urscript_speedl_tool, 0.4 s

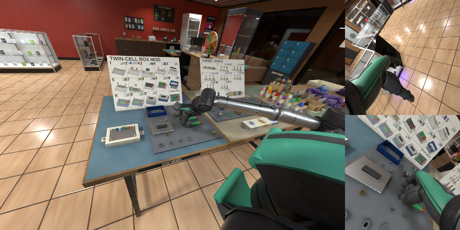R 83 371 451, -1 100 3, -34 -3 94, 0, tips 15 37 124, 16 57 124, 6 44 68, -10 41 60, -21 40 55. L -543 102 -4, 0 100 0, 95 0 -31, 96, tips 15 12 123, 21 -106 124, 4 -106 125, -13 -107 122, -28 -104 102. Base. Head -40 30. Camera 399, 5 59 81, 100 -9 0

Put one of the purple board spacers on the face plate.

speedl(in_tool([0.145, 0.015, -0.053, 0.00, 0.00, 0.00]), a=5) # right
rq_move(255) # right
set_thumb([0.000, 0.000, 0.000]) # right
set_index([0.000, 0.000, 0.000]) # right
set_middle([0.000, 0.000, 0.000]) # right
set_ring([0.000, 0.000, 0.000]) # right
set_little([0.000, 0.000, 0.000]) # right
speedl(in_tool([0.000, 0.000, 0.000, 0.00, 0.00, 0.00]), a=5) # left
rq_move(0) # left
set_thumb([0.000, 0.000, 0.000]) # left
set_index([0.000, 0.000, 0.000]) # left
set_middle([0.000, 0.000, 0.000]) # left
set_ring([0.000, 0.000, 0.000]) # left
set_little([0.000, 0.000, 0.000]) # left
set_base([0.000, 0.000, 0.000])
set_head([0.00, 0.00])
